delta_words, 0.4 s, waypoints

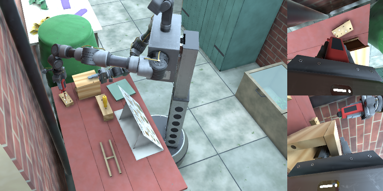R -336 1446 1402, -91 1 -41, -1 -100 0, 34. L -496 1359 1261, 0 100 0, 14 0 99, 42. Base. Camera 1576, 3 75 66, 100 -4 0

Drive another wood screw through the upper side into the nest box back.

R right 1 tipaway 0 L down 15 near 2 tipaway 0 close 10 B500500500
